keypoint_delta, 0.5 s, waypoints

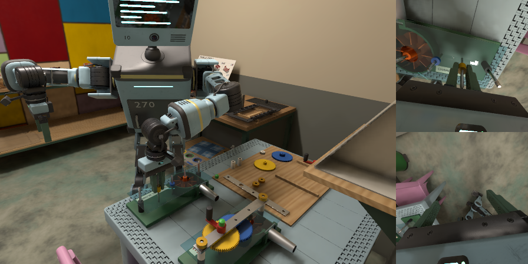R -559 377 823, 0 100 -1, -65 1 76, 110. L -125 509 690, 0 100 0, -74 0 -68, 18. Base. Camera 1308, 1 40 92, 100 -2 0

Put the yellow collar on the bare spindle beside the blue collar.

R500500500 L500504500489500490511500510 B500500500
